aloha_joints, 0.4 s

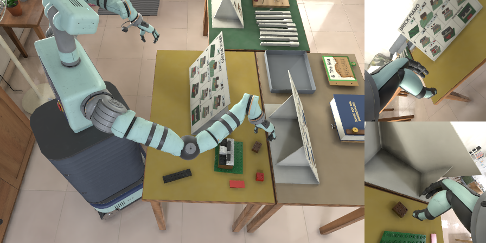R joints 51 55 -21 68 60 -104 98, 606 -510 920, -1 1 -100, 51 -86 -1, 45, tips 13 11 105, 18 68 106, 3 68 105. L joints 55 79 -47 128 85 -66 50, 448 201 959, 0 0 -100, -82 57 0, 39, tips 12 -13 104, 18 -65 105, 3 -65 105. Torso joints 238. Base. Camera -3 -830 2014, 27 44 -86, 85 -53 0
[0.959, 1.377, -0.829, 2.241, 1.491, -1.160, 0.872, 0.48, 0.012, -0.013, 0.104, 0.018, -0.065, 0.105, 0.003, -0.065, 0.105, 0.888, 0.965, -0.370, 1.180, 1.051, -1.822, 1.706, 0.56, 0.013, 0.011, 0.105, 0.018, 0.068, 0.106, 0.003, 0.068, 0.105, 0.238, 0.000, 0.000, 0.000]

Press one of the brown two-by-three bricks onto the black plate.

[0.957, 1.378, -0.828, 2.242, 1.491, -1.157, 0.871, 0.49, 0.013, -0.013, 0.104, 0.018, -0.065, 0.105, 0.003, -0.066, 0.105, 0.863, 0.863, -0.445, 1.013, 0.878, -1.619, 1.720, 0.56, 0.012, 0.010, 0.105, 0.018, 0.068, 0.106, 0.003, 0.068, 0.105, 0.238, 0.000, 0.000, 0.000]
